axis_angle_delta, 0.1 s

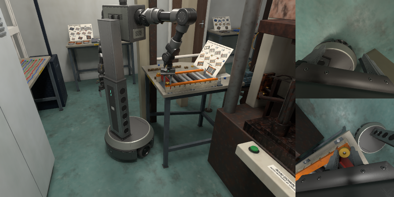R 39 -501 947, 0 0 -100, -65 76 0, 35. L -20 384 562, 0 0 -100, 98 17 0, 110. Base. Camera -1023 -1353 1549, 62 63 -48, 70 -71 -2

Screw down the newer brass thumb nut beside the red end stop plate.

right position: 0.0 0.0 0.0; rotation: 0.00 0.00 1.00 6.0; gripper: 2.2
left position: 0.0 0.0 0.0
base: 0.0 0.0 0.0
